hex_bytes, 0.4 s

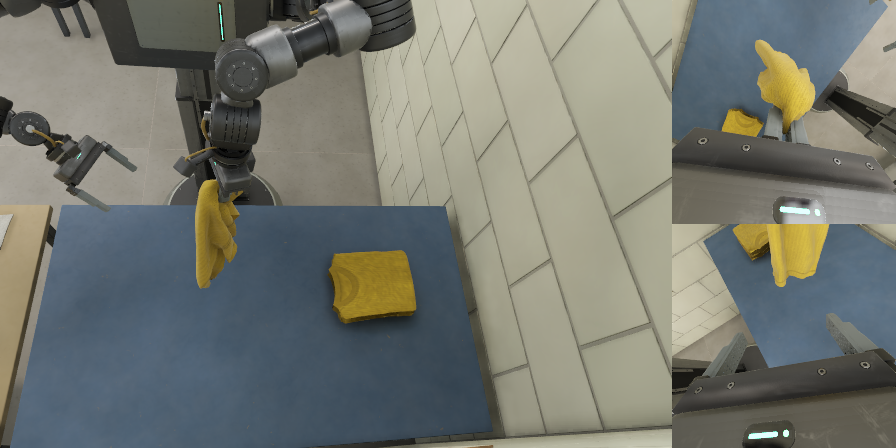R -373 986 565, 73 64 -24, -31 0 -95, 110. L -103 781 451, -15 99 -8, -41 1 91, 6. Base. Camera 2075, 13 88 45, 99 -15 0

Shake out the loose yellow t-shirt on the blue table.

800800800800800800000800800800800800800EF8800800800
